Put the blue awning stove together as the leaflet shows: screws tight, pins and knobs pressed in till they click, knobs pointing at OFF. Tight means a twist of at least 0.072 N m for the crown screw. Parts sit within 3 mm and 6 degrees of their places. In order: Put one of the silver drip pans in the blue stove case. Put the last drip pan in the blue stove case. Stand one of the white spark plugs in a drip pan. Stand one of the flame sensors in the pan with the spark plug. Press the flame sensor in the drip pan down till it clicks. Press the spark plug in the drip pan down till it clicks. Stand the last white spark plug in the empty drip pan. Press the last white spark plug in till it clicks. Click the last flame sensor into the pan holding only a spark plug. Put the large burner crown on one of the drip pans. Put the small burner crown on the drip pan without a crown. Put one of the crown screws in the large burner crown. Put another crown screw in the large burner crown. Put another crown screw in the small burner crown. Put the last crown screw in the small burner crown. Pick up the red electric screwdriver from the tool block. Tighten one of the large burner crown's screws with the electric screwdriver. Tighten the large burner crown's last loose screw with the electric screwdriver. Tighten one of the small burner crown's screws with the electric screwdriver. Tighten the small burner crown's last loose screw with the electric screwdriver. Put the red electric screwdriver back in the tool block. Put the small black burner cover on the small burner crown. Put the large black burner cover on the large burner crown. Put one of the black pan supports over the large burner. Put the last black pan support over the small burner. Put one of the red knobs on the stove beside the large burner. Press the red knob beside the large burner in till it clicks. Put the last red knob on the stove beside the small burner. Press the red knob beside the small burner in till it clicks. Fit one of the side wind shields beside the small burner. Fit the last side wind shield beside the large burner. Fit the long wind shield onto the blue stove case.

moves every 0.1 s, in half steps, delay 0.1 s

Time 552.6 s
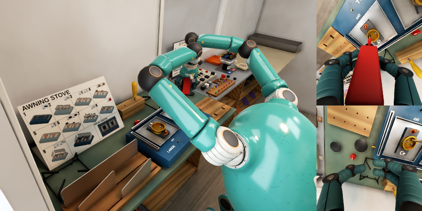C533 R542632526500600500466500406013t500484630i512515630m488514631e617579515 L538625488498595530401502490035t500524644i512472646m488472646e493577411

L500506500
L500504500
hold
hold
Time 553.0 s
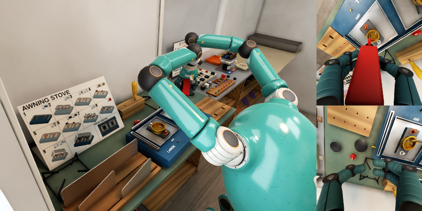C533 R542632526500600500466500406013t500484630i512515630m488514631e617579515 L538627488498595530401502490035t500524644i512472646m488472646e493577411

hold
L500498502
L500498504
L500498504
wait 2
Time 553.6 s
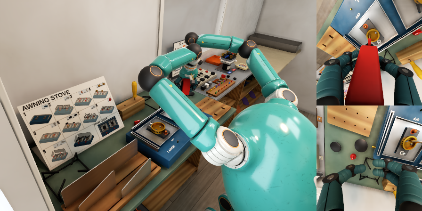C533 R542632526500600500466500406013t500484630i512515630m488514631e617579515 L537627489498595530401502490035t500524644i512472646m488472646e493577412

hold
L502496502
hold
L500496502
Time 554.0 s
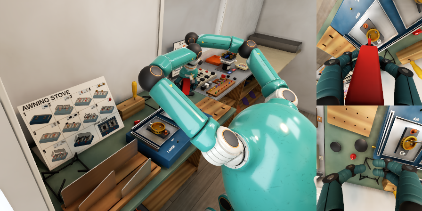C533 R542632526500600500466500406013t500484630i512515630m488514631e617579515 L538627489498595530401502490035t500524644i512472646m488472646e493577412

hold
L500496502
hold
hold
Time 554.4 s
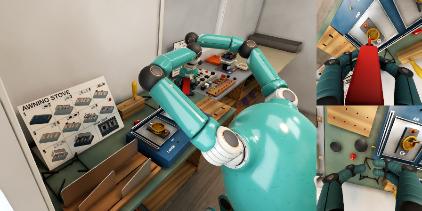C533 R542632526500600500466500406013t500484630i512515630m488514631e617579515 L537626490498595530401502490035t500524644i512472646m488472646e493577412

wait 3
L500496500
L500496502
L500496504
hold
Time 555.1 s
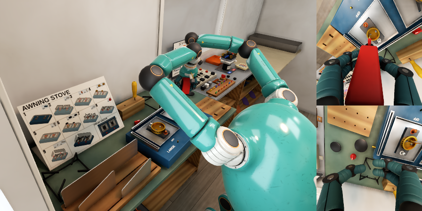C533 R542632526500600500466500406013t500484630i512515630m488514631e617579515 L537626490498595530401502490035t500524644i512472646m488472646e493577412

L500498502
L500498502
L500498502
hold
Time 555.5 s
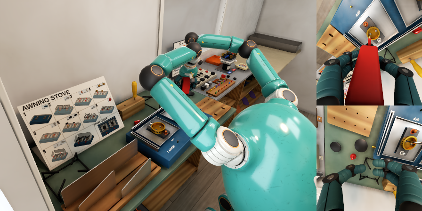C533 R542632526500600500466500406013t500484630i512515630m488514631e617579515 L537626491498595530401502490035t500524644i512472646m488472646e494577413

hold
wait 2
L498500500
hold
L500502500
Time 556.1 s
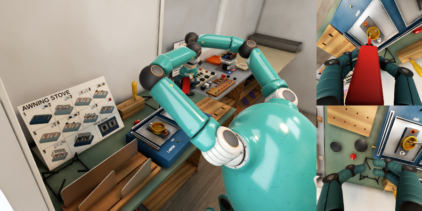C533 R542632526500600500466500406013t500484630i512515630m488514631e617579515 L537626491498595530401502490035t500524644i512472646m488472646e494577413

L500502500
hold
hold
hold
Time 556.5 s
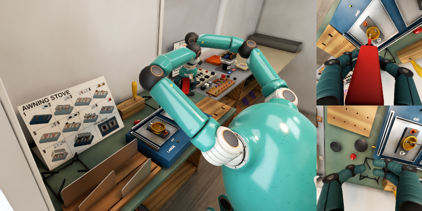C533 R542632526500600500466500406013t500484630i512515630m488514631e617579515 L537627491498595530401502490035t500524644i512472646m488472646e493577413

L500498502
hold
L500498502
L500496502
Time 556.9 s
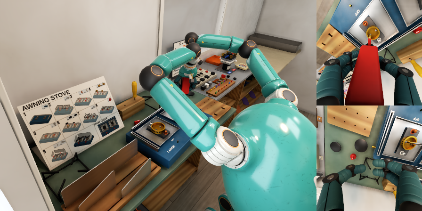C533 R542632526500600500466500406013t500484630i512515630m488514631e617579515 L537627491498595530401502490035t500524644i512472646m488472646e494578413

L500496502
L500496502
L500498502
L500498502
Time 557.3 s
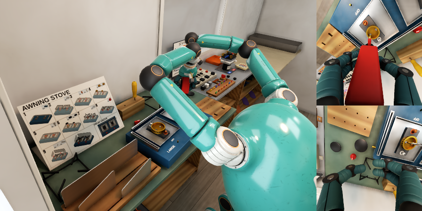C533 R542632526500600500466500406013t500484630i512515630m488514631e617579515 L537626492498595530401502490035t500524644i512472646m488472646e494578413

hold
hold
hold
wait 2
L502498502
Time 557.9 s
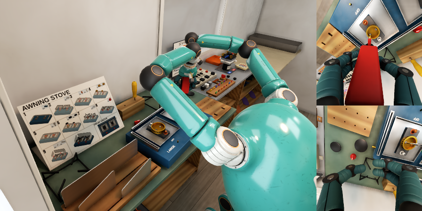C533 R542632526500600500466500406013t500484630i512515630m488514631e617579515 L537627492498595530401502490035t500524644i512472646m488472646e494578414

hold
hold
hold
L500498498
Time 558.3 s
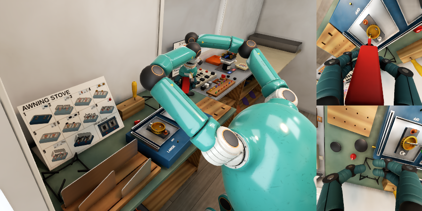C533 R542632526500600500466500406013t500484630i512515630m488514631e617579515 L537627492498595530401502490035t500524644i512472646m488472646e494578414

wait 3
L500506500
L500514500
L500516500
L500520498
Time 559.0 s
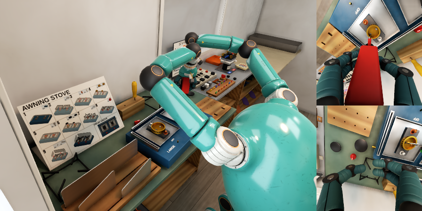C533 R542632526500600500466500406013t500484630i512515630m488514631e617579515 L537627492498595530401502490035t500524644i512472646m488472646e494578414

L498522500
hold
hold
hold
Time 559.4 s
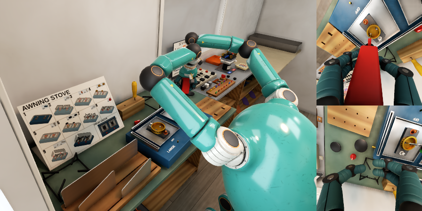C533 R542632526500600500466500406013t500484630i512515630m488514631e617579515 L537627492498595531401502490035t500524644i512472646m488472646e494578414

hold
L498522500
hold
hold
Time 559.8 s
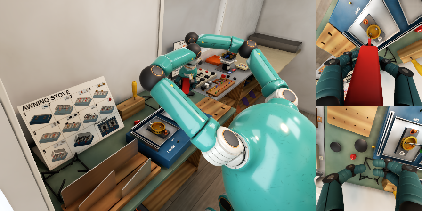C533 R542632526500600500466500406013t500484630i512515630m488514631e617579515 L537627492498595531401502490035t500524644i512472646m488472646e494578414

hold
L498522498
hold
L498522500
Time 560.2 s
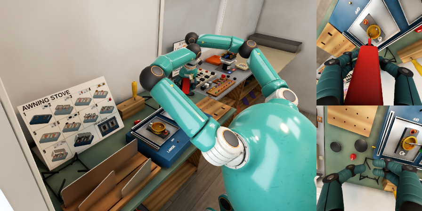C533 R542632526500600500466500406013t500484630i512515630m488514631e617579515 L537628492498595531401502490035t500524644i512472646m488472646e494578414

hold
hold
L498522500
hold
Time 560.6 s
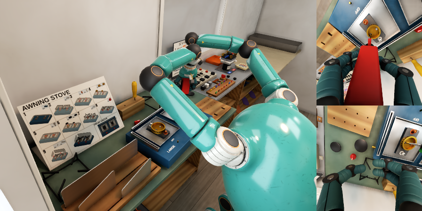C533 R542632526500600500466500406013t500484630i512515630m488514631e617579515 L537628492498595531401502490035t500524644i512472646m488472646e494578414

hold
L498522500
hold
hold
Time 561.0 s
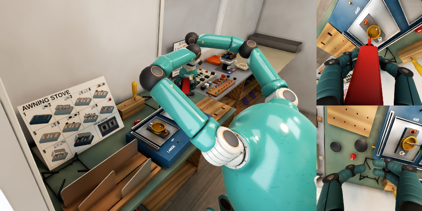C533 R542632526500600500466500406013t500484630i512515630m488514631e617579515 L537628492498595531401502490035t500524644i512472646m488472646e494578414

L498522500
hold
hold
hold
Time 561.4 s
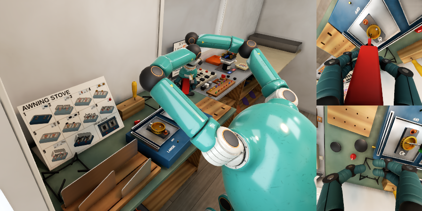C533 R542632526500600500466500406013t500484630i512515630m488514631e617579515 L537628492498595531401502490035t500524644i512472646m488472646e494578414

L498520500498500500500
hold
L498520502t500465483m500530489
hold
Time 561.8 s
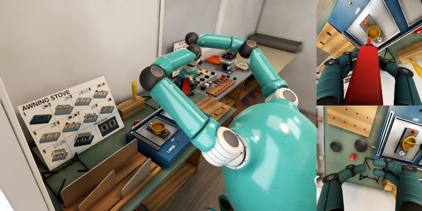C533 R542632526500600500466500406013t500484630i512515630m488514631e617579515 L537628492498595531401501488035t500524644i512472646m488472646e494578414

hold
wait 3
L498512500
L500506500498502500500
L500500500498498500500
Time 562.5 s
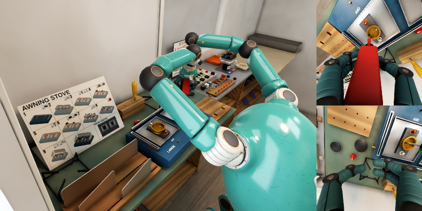C533 R542632526500600500466500406013t500484630i512515630m488514631e617579515 L537628492498595531401502488035t500524644i512472646m488472646e494578414

L500492500500494500500
L498480500500496500500
L490464502500498500500
L466452504500490498500
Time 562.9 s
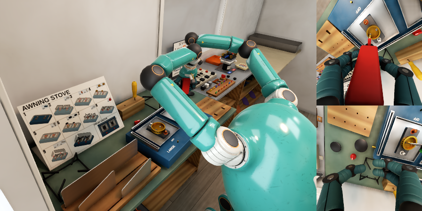C533 R542632527500600500466500406013t500484630i512515630m488514631e617579515 L537627492496595530401501484035t500524644i512472646m488472646e494577414

L438448508500482498500
L414454510500478500500
L402466512500476502500
L394480514500474500500
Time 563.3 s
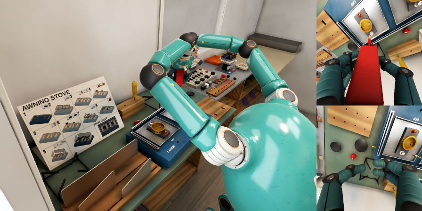C533 R542632526500600500466500406013t500484630i512515630m488514631e617579515 L525617494494595529404502473035t500524644i512472646m488472646e494575411

L390494513500474500500
L390500513500474502500e492508494
L390500513500474502500e498506502
L392500515502474500500e500510510
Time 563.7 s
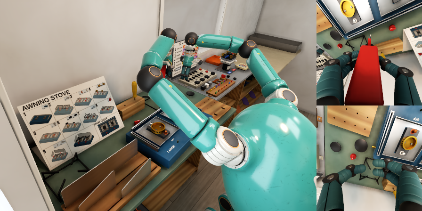C533 R542632526500600500466500406013t500484630i512515630m488514631e617579515 L501615497488595527411502454035t500524644i512472646m488472646e492577410

L392504515500474500500
L394512514500472502500
L396526514500472502500
L402540514502474502500
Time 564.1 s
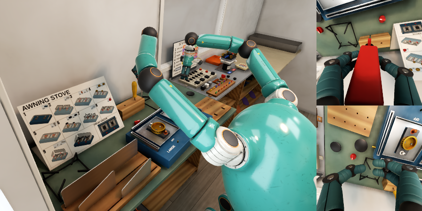C533 R542632526500600500466500406013t500484630i512515630m488514631e617579515 L477616500483596524422502437035t500524644i512472646m488472646e492580414

L410548512502476502500
L428544510500480502500
L452534508500484500500
L478518504
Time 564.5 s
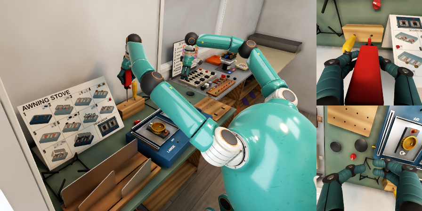C533 R542632526500600500466500406013t500484630i512515630m488514631e617579515 L457626503479595521435502424035t500524644i512472646m488472646e495588422

hold
L500496500500500502500
hold
L502498500
